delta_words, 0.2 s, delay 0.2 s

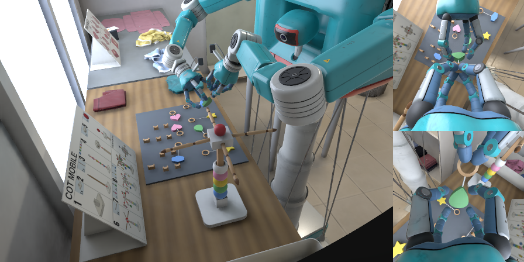R 2 547 867, 55 52 -65, -83 41 -37, 50, tips 0 -32 123, 32 0 123, 0 32 123, -32 0 123. L 35 485 835, -39 85 36, 16 -33 93, 6, tips 0 10 122, 10 0 122, 0 -10 121, -10 0 122. Base. Camera 771, -4 62 78, 100 6 0

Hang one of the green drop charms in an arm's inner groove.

R left 8 up 7 away 9 open 1t500499500i500500500m500500500r500500500 L right 0 close 6t500496498i495500498m500504498r506500498 B500500500
